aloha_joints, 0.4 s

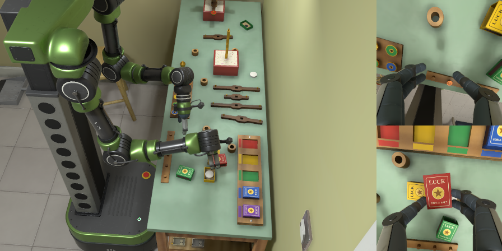R joints -2 5 104 42 -102 89, 511 -133 835, 17 3 -99, 18 -98 0, 43, tips 0 -31 146, 12 29 146, -12 29 146. L joints -23 -9 121 33 -87 130, 374 28 843, -2 -1 -100, 19 -98 1, 52, tips 0 35 145, 12 -34 147, -12 -34 147. Torso joints 610. Base. Camera 481 -1127 2259, -5 63 -77, 100 7 0
[-0.404, -0.164, 2.111, 0.578, -1.525, 2.274, 0.41, 0.000, 0.035, 0.145, 0.012, -0.034, 0.147, -0.012, -0.034, 0.147, -0.029, 0.085, 1.815, 0.732, -1.788, 1.562, 0.34, 0.000, -0.031, 0.146, 0.012, 0.029, 0.146, -0.012, 0.029, 0.146, 0.610, 0.000, 0.000, 0.000]

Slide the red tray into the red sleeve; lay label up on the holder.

[-0.411, -0.193, 2.139, 0.566, -1.519, 2.253, 0.41, 0.000, 0.035, 0.145, 0.012, -0.034, 0.147, -0.012, -0.034, 0.147, -0.198, 0.295, 1.529, 0.661, -1.546, 1.724, 0.23, 0.000, -0.021, 0.144, 0.012, 0.021, 0.145, -0.012, 0.022, 0.145, 0.610, 0.000, 0.000, 0.000]
